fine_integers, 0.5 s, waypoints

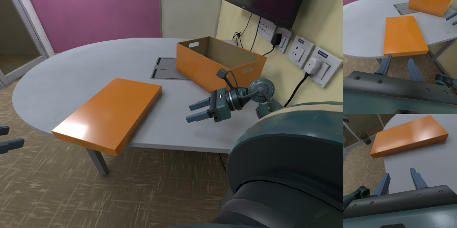R 364 -371 88, 67 53 -52, 59 -81 -7, 55. L 513 68 160, 39 -75 -54, -92 -32 -21, 45. Camera 94 -54 437, 58 -49 -65, -64 -76 0
36434,-37063,8846,-23584,-7165,-12932,5550,51327,6802,15986,19214,-15332,12248,4550

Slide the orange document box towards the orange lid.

45635,-35729,5732,-27095,-3851,-11214,5550,61116,3710,12851,21819,-18607,11320,50
